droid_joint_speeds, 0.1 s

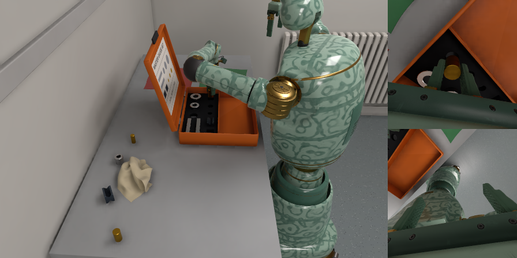R joints 140 47 -69 123 -96 143 -145, 294 -188 367, 0 0 -100, 0 -100 0, 110. L joints 112 8 -104 86 -109 94 -68, 507 -9 78, 0 1 -100, -90 44 1, 28. Torso joints 225. Base. Camera -151 1086 861, 45 -64 -62, -83 -56 -2

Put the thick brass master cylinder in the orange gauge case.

[0.00, 0.00, 0.00, 0.00, 0.00, 0.00, 0.01, 0.00, -0.05, 0.01, -0.03, 0.01, -0.03, -0.05, 0.03, 1.00, 0.000, 0.000, 0.000, 0.00]
